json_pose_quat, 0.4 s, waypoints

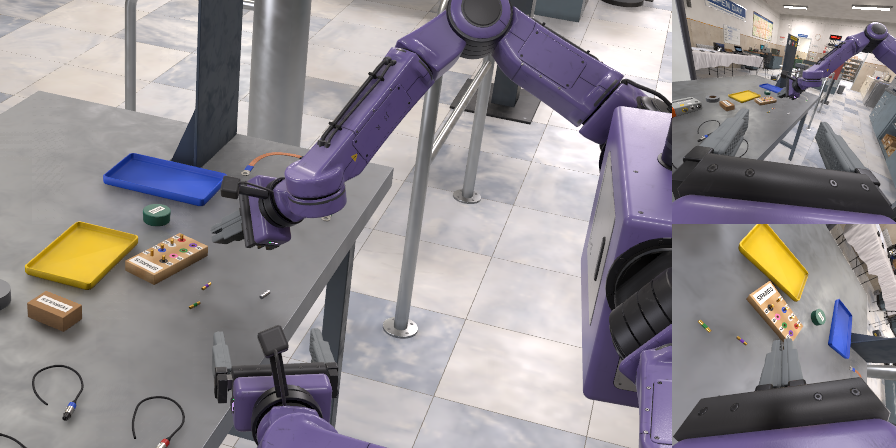R 647 -153 76, 69 -32 -65, 33 -66 68, 4. L 481 279 197, 35 -93 -7, -93 -36 1, 94. Camera 285 1258 894, 12 -87 -48, -98 -18 9
{"right": {"position": [0.647, -0.153, 0.076], "rotation": [0.291, 0.859, 0.296, 0.301], "gripper": 0.004}, "left": {"position": [0.481, 0.279, 0.197], "rotation": [0.389, 0.603, -0.413, 0.560], "gripper": 0.094}}

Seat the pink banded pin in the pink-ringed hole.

{"right": {"position": [0.676, -0.153, 0.078], "rotation": [0.308, 0.655, 0.681, 0.112], "gripper": 0.000}}
